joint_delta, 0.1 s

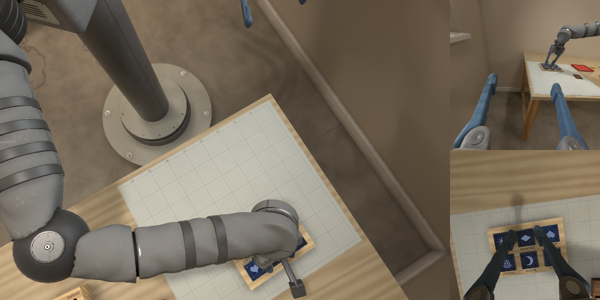R joints 79 58 -97 82 -134 79 50, 612 -481 30, 22 -20 -95, -67 -74 0, 44. L joints 19 55 -50 134 18 -25 -138, 462 53 165, 63 -75 -20, -77 -64 -3, 124. Camera 486 -453 868, -7 22 -97, 97 26 -1

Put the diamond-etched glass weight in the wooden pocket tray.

R524505485511507510499536
